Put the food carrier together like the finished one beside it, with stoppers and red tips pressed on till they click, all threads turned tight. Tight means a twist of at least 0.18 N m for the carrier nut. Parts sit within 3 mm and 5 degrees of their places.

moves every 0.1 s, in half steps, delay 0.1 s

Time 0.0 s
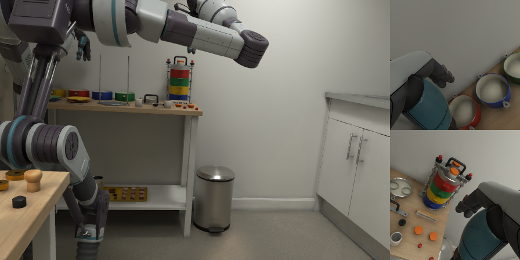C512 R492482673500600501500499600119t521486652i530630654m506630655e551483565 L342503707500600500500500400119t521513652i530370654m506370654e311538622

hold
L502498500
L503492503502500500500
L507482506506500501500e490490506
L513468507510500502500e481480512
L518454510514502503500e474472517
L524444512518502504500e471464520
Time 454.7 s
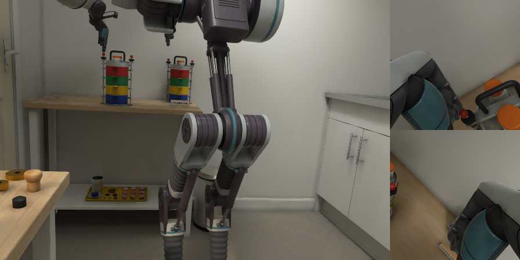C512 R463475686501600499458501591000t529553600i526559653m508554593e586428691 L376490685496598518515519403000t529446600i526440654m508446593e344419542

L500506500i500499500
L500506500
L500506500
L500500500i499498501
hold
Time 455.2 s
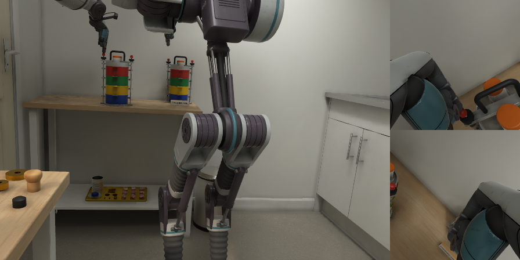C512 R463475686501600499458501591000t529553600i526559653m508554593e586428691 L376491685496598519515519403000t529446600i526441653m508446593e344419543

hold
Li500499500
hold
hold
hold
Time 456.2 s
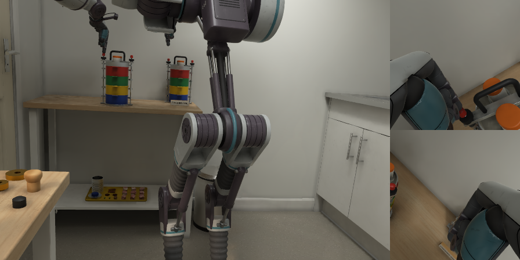C512 R463475686500600499458501591000t529553600i526559653m508554593e586428691 L376491685496598519514519403000t529445600i526439654m508446593e344419543

L498526500i499497501
L498528500i499496501
L498530500498500500500
Li499497501
L496530499i500503500
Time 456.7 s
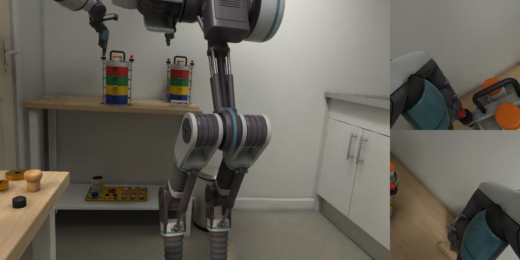C512 R463475686500600500458501591000t529553600i526559653m508554593e586428691 L376492685496598520514520403000t529445600i525438654m508446593e344420543

Li500504499
Li500501500
Li500502499
hold
L497536497
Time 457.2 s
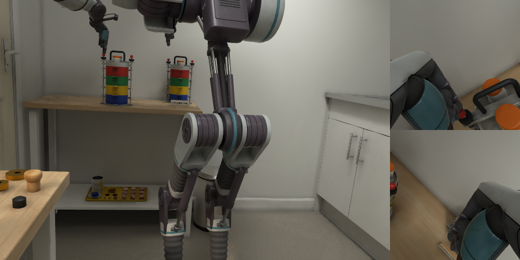C512 R463475686500600500458501591000t529553600i526559653m508554593e586428691 L376492685496598520514521403000t529446600i526440654m508446593e344420543

L498540498i500501500
L498544498i500499500
L497546497496500499500i499500500
Li500502499
L494548499
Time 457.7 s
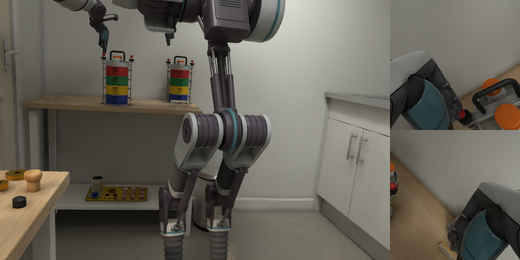C512 R464475686500600500458500591000t529553600i526559653m508554593e586428691 L376492685496598521514521403000t529446600i526440654m508446593e344420543

L496550499
Li500501500
Li500499500
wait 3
Li500499500
Li500498501
hold
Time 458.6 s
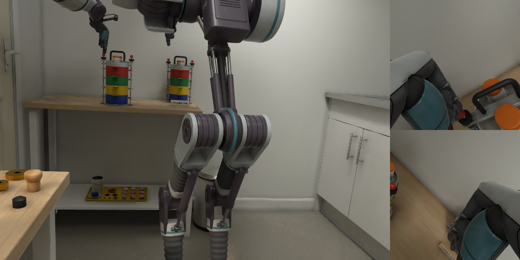C512 R464475686500600500458500591000t529553600i526559653m508554593e586428691 L376492686496598521514521403000t529446600i526441653m508446593e344420543

hold
Li500499500
L494548499
hold
L492548498
Li499498501
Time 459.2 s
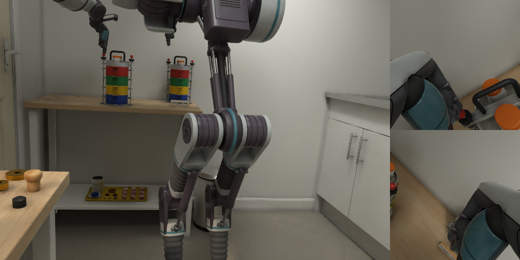C512 R464475686500600500458500591000t529553600i526559653m508554593e586428691 L376492686496598521514521403000t529446600i526441653m508446593e344420543

L493548496
hold
L493550496i500499500
L495550497i500501500
Li500499500
Li499498501
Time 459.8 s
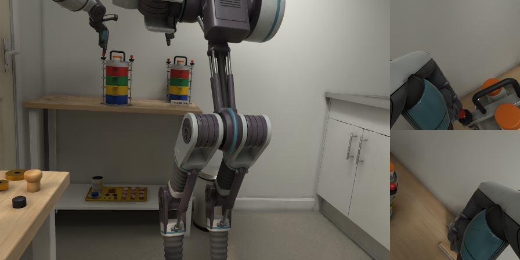C512 R464475686500600500458500591000t529553600i526559653m508554593e586428691 L376492685496598521514522403000t529445600i526439654m508446593e344420542

Li500499501
L494548499i499497501
L494550501i500501500
Li500502499
hold
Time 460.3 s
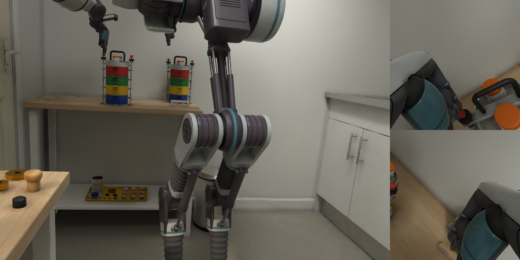C512 R464475686500600500458500591000t529553600i526559653m508554593e586428691 L376492685496598521514522403000t529445600i526439654m508446593e344420543

Li500502499
L495548497i500499501
Li499498501
hold
Li500501500
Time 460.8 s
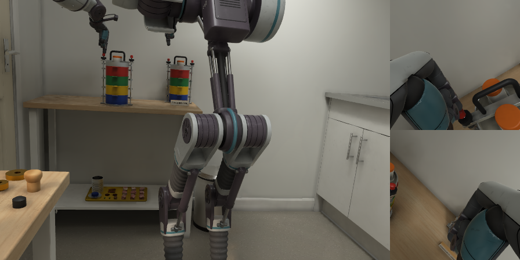C512 R464475686500600500458500591000t529553600i526559653m508554593e586428691 L376492686496598521514521403000t529445600i526440654m508446593e344420543

Li500502499
hold
L495500503496500499500i500502499
L495486495492500498500i500499500
L497478493490500500500i500499500
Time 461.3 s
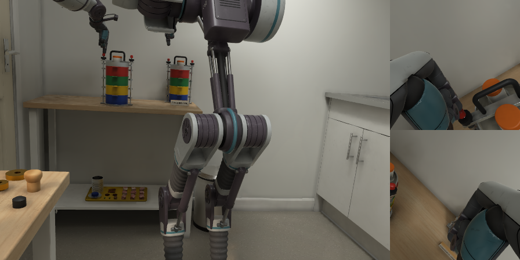C512 R463475686500600500458501591000t529553600i526559653m508554593e587428691 L376491685497598520514520403000t529445600i526440654m508446593e344420543

L502476492484500498500i500500501
L505476497480500498500
L503482503480500498500i500501500
L501490504480500498500
L499492504482500498500
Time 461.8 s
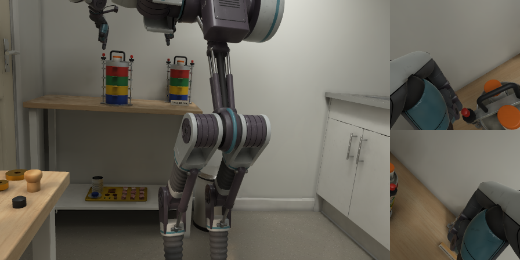C512 R463475686500600500458501591000t529553600i526559653m508554593e586428691 L376486684499600505515506401000t529445600i526440653m508446593e347410548

L499494504486500499500i500501500
hold
Li500500501
L500502498
hold
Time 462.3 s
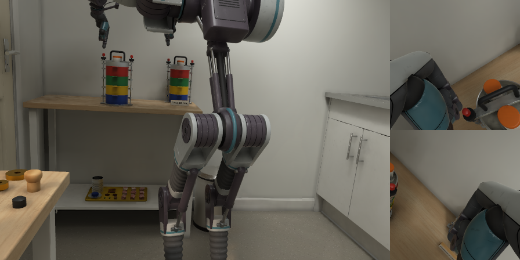C512 R463475686501600499458501591000t529553600i526559653m508554593e586428691 L376484684499600497515497401000t529445600i526440654m508446593e348407551

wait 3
L500502500
hold
hold
Lt500499501i500499500
Lt500500514i499484504m500499510
Lt497516542i500460506m499491533
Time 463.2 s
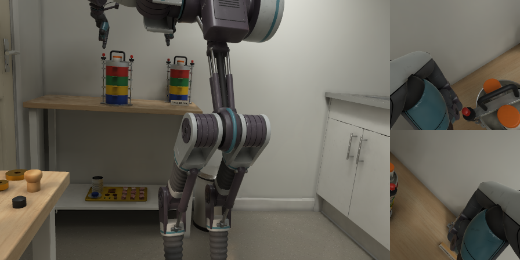C512 R463475686501600499458501591000t529553600i526559653m508554593e586428691 L376485684499600497515498401000t529446600i526440654m508446593e348407551

Lt493549553i501447503m499460555
Lt493563537i508447496m501431549
Lt495551513i507467495m502442527
Lt498528498i505482496m501466506
Li503494498m501483500
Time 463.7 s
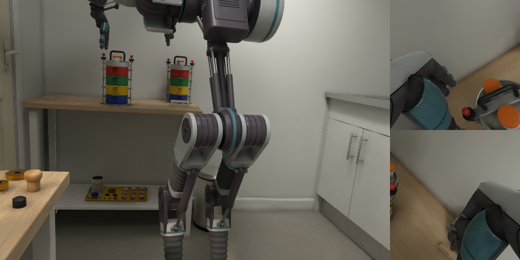C512 R463475686501600499458501591000t529553600i526559653m508554593e586428691 L376485684499600497515498401109t522507654i532374655m509382655e348407551

Lm500490500
hold
Lt500497501i500501500m500506500
Lt500493501i500503499m500510500
Lt500490501i500505499m500512500
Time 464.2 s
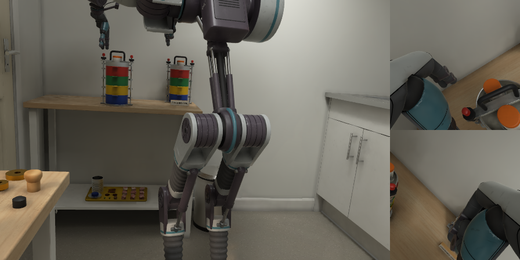C512 R463475686501600499458501591000t529553600i526559653m508554593e586428691 L376485684499600497515498401116t521512652i533378656m509374655e348407551

Lt500489501i500506499m500511500
Lt500490500i500507499m500511500
Lt500489500i500509500m500511500
Lt500490500i500510500m500511500
Lt500490500i500511500m500511500
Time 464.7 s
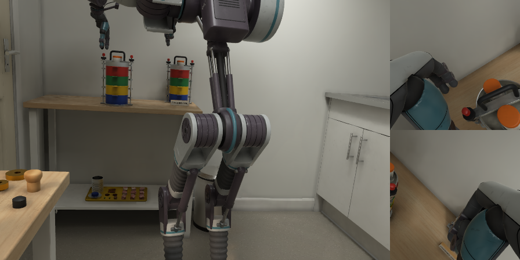C512 R463475686501600499458501591000t529553600i526559653m508554593e586428691 L376485684499600497515498401088t521497654i533387655m509390654e348407551

Lt500490500i500511500m500511500
Lt500491500i500511500m500511500
Lt500491500i500511500m500511500
Lt500491500i500511500m500511500
Lt500491500i500511500m500511500
